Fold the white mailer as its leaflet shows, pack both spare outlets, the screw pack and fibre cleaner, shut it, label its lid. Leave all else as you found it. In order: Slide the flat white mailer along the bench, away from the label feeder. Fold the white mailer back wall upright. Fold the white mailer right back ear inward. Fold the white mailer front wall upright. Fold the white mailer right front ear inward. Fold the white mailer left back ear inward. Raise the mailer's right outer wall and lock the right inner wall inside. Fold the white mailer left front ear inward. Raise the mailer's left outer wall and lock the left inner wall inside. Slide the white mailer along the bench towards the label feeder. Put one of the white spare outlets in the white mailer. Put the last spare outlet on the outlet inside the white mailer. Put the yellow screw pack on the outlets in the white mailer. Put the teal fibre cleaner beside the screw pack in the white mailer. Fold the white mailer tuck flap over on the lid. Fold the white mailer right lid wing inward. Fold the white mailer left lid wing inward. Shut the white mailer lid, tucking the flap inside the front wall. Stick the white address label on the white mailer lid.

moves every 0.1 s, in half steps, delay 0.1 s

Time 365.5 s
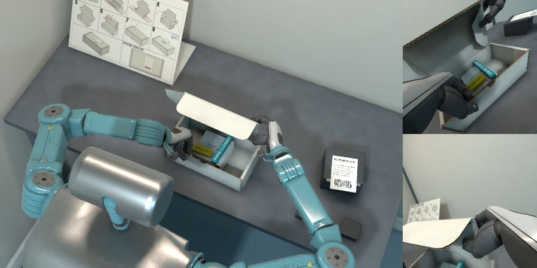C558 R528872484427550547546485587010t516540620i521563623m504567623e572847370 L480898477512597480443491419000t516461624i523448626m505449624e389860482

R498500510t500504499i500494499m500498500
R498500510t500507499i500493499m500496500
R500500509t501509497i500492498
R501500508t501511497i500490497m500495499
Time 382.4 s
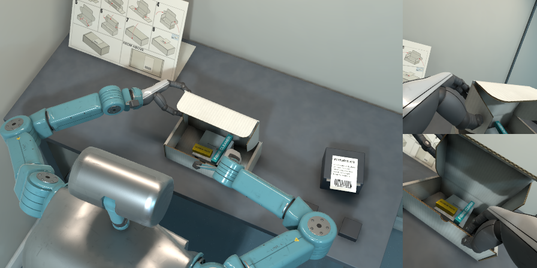C558 R509898462477597502545509589000t516540624i523552625m504552624e564846390 L481872506581550469456516412045t514482624i521423625m504421625e364862474

L522500499t503479495i500515497m500508498
L517500499t502484495i500513497
L515500500t501485495i500516496m500508498
L513500501t500489497m500507499
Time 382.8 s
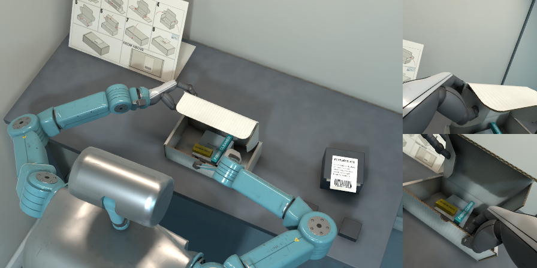C558 R509898462477597502545509589000t516540624i523552625m504552624e564846390 L486871505580550467454516413017t516464621i521434623m504430623e369864476

L509500505t500491498i500510498m500507500
L505500507t501491498i500508498m500505500
L507500506t501490497i500509498m500505500
L507500506t501489496i500510497m500504499
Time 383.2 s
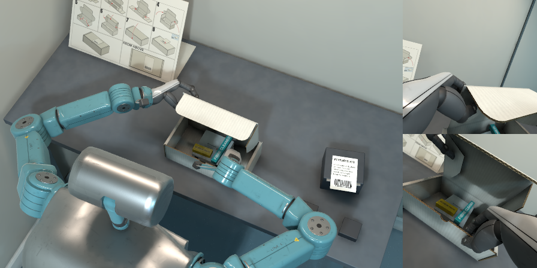C558 R509898462477597502545509589000t516540624i523552625m504552624e564846390 L488871506580550467454516412005t515459620i521441623m504438623e370864476

L507500506t501488495i500512496m500505499
L507500506t501487495
Li499512496
Lm500504499
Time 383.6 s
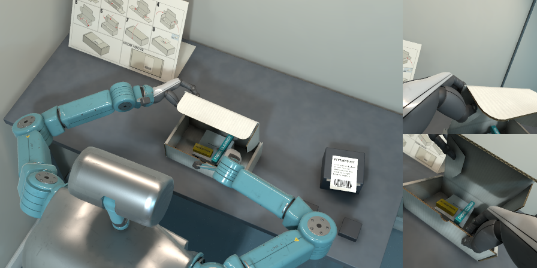C558 R509898462477597502545509589000t516540624i523552625m504552624e564846390 L489871507580550467454516412003t515459621i521442623m504441623e372864477

Lt500487496i499511497
Lt500489497i500510497
Lt500491497i500509497
Lt500493498i500506498m500503499
Lt499496498i500504498m500502499
Lt499497499i500503499m500501499
Lt499499499
Lt499498499i500504499m500502499
Lt499497500
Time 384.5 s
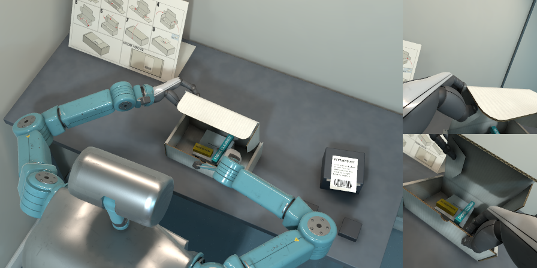C558 R509898462477597502545509589000t516540624i523552625m504552624e564846390 L489871507580550467454516412005t514461622i521442624m504441623e372864477

Lt500494499i499505499m500503499
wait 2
Lt500496499
Lt500498499i500502499
Lt500499500i500501500m500501500
L500502500t500501500i500499500m500499500
L495504498i500499500m500498500
L489504500t500502500i500498500m500498500
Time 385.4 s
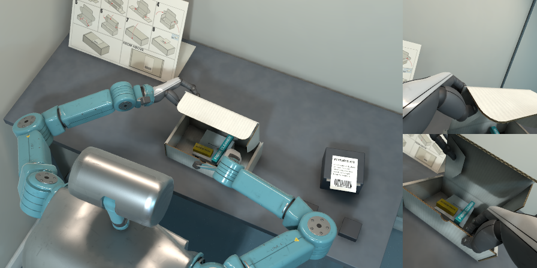C558 R509898462477597502545509589000t516540624i523552625m504552624e564846390 L489871507580550467454516413006t514462623i521441625m504441624e372864477

L484504503t500502500i500498500m500498500
L479502507t500507500i500495500m500495500
L472502510t501515500i500488500m500488500
L464502513t502518500i500486499m501485500
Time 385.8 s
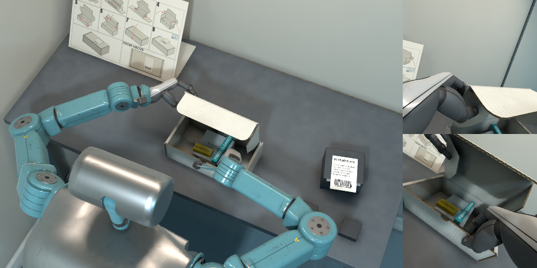C558 R509898462477597502545509589000t516540624i523552625m504552624e564846390 L486871507580550467454516413016t514467624i521436625m504436624e369863476

L452502519i500489500m501489501
L446502521t501504501i500497501m500498501
L463502516t500499501i500501501m500503501e471480493
L486502508i500503500
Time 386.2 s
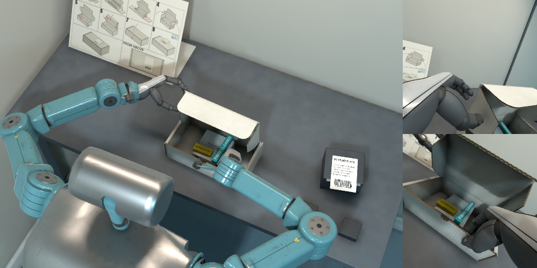C558 R509898462477597502545509589000t516540624i523552625m504552624e564846390 L476871511580550467454516412046t515483624i521423625m504422625e361859474

hold
hold
hold
hold
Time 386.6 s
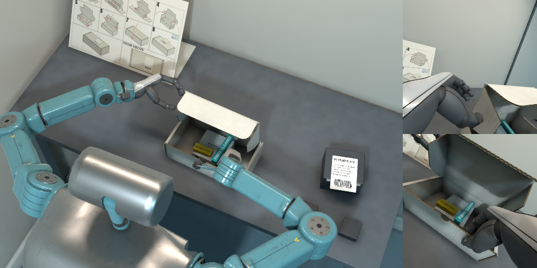C558 R509898462477597502545509589000t516540624i523552625m504552624e564846390 L474871511580550467454516413041t515481625i521426625m504426626e360858474

L503504501
hold
hold
hold
R499514498t501513496i498492497m500497499 L494518485500490500500
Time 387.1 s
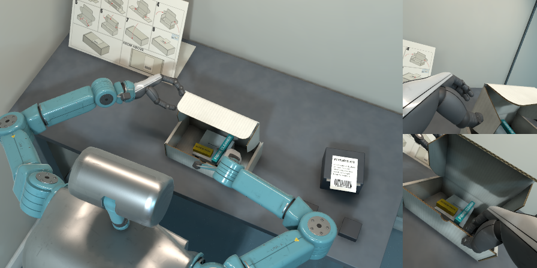C558 R509898462477597502545509589000t516540624i523552625m504552624e564846390 L474872511580550467454516413041t515481625i521426625m504426626e360858474

R499510498t500499500i500499500m500499500 L486530467503480501500e474528470
R500508500i500501500m500501500 L481534456504474500500e475560452
Rt500499500i501501500m500502500 L479536452504470500500e482580438
R497502499t500499500i500502500m500503500 L478542449505468502500
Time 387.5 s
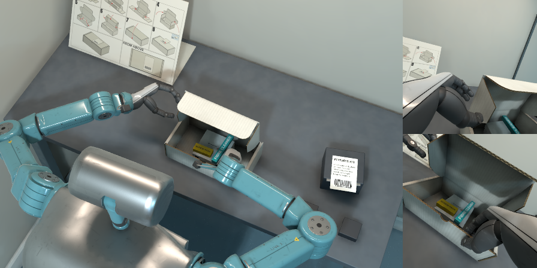C558 R509898462477597501545510589000t516538624i523553625m504553624e564846390 L472877506583551477465517408041t515481625i521426625m504426626e356864468

R498488496t500498500i500503500m500503500 L475542448507466501500
R498470495t500494500i500509500m500506501 L477536458504470500500
R498450495i499509499m500506501 L488520477503482501500
R481438497501500502500t500497500i499505500m500504501
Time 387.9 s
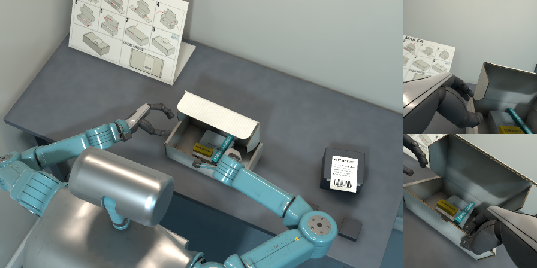C558 R509896461477597500545510589007t516535624i523557625m504557624e564845390 L467885496586551499487520403041t515481625i521426625m504426626e354881453

R449438507502500505500t499494500i499506500m500507500e481470537
R419440514503500507500t499489500i499510500m500512500e464472557
R407438517504502509500t500484500i499514500m500515500e456474563
R412434513505502511500t500487500i500512500m500513500e452472560
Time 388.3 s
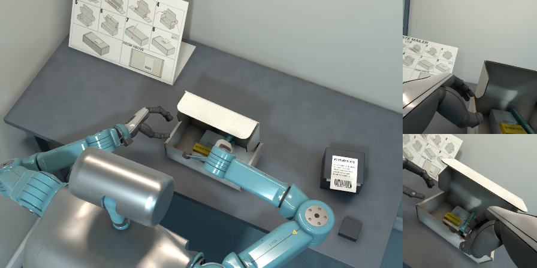C558 R499883462474597502545510589024t515528624i522567625m504566625e561839397 L467885496585552502489521403041t515481625i521426625m504426626e355883451

R420426507505502511500 L500502500
R436418513506502508500t500496500i500503500
R460410528506502508500
R487414549505502511500
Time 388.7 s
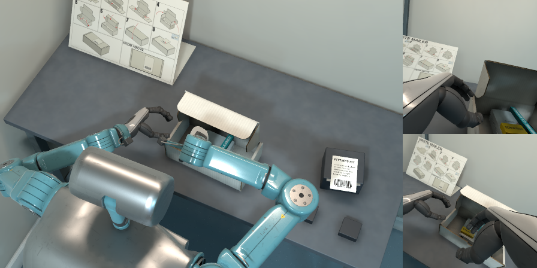C558 R482867465467594506546510588049t515515624i521579625m504579625e551832408 L466886496585552501489521403041t515481625i521426625m504426626e354883451

R515428570505502511500
R533444586506502508500e490480507
R542460595506502508500e488488507
R543478599507502510500e485500511
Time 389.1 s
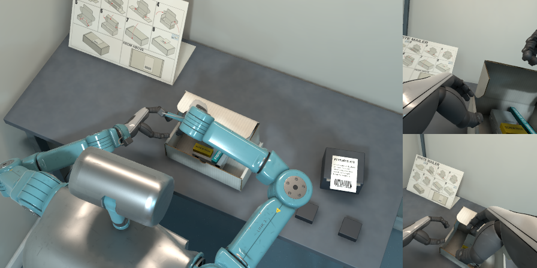C558 R483851479461592510547510588050t515514624i521579625m504579625e547826411 L467886496585552501489521403041t515481625i521426625m504426626e354883451

R544504601507504510500e479514518
R538518588506504508500e479518518
R522514549
hold
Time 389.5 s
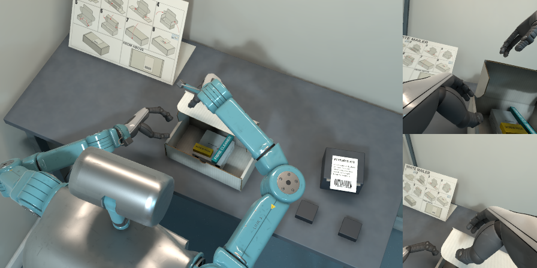C558 R491849499455588513547511587050t515514624i521579625m504579625e543827414 L467886496585552501489521403041t515481625i521426625m504426626e354883451

hold
R500504500502500499500
hold
hold
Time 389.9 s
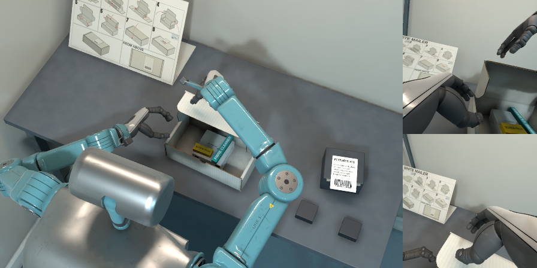C558 R492850501455588515548510587050t515514624i521579625m504579625e542828415 L466885496585552501489521403041t515481625i521426625m504426626e354883451

hold
hold
L499500498
hold
hold
